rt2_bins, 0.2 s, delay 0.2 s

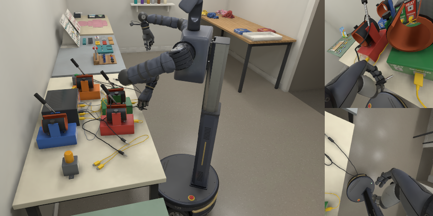R 441 -372 1132, -24 63 -74, -14 -78 -62, 28, tips 15 25 124, 24 68 126, 6 68 125, -10 40 66, -22 39 60. L 344 36 848, 10 -2 -100, -18 -98 1, 10, tips 15 -34 124, 24 -59 126, 7 -59 125, -10 -42 57, -22 -41 52. Base. Camera -131 1376 1711, 20 -83 -52, -96 -26 4

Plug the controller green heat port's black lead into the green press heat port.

0 128 128 128 128 128 128 181 128 128 128 128 128 128 128 128 128 128 128 128 128 128 128 129 119 129 128 127 170 255 128 128 128 128 128 128 128 128 128 128 128 128 128 128 128 128 128 128
